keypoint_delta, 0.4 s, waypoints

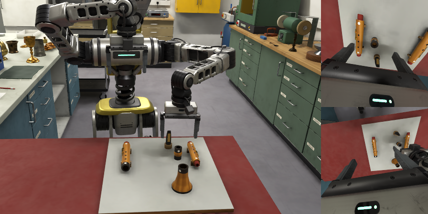R -108 302 1030, 0 100 0, 98 0 19, 110. L 83 527 982, 0 100 0, -100 0 -4, 110. Camera 643, 1 39 92, 100 -3 0

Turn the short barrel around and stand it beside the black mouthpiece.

R500500500 L500505500539499501459499497
